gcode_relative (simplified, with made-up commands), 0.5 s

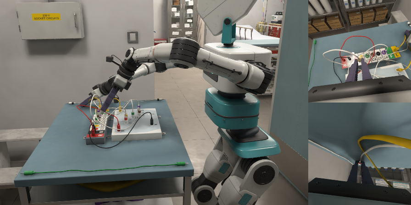R 757 -351 19, 73 -40 -56, 48 88 0, 13. L 615 24 123, 53 -7 -84, -10 -99 2, 13. Base. Camera 530 1158 523, -11 -94 -32, -99 12 -2

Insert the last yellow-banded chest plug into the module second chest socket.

T1 G91 G1 X0.0 Y0.0 Z0.0 A0.0 B0.0 C0.0 S0.0
T2 G91 G1 X32.5 Y-12.2 Z-43.6 A0.6 B0.4 C-0.9 S0.0
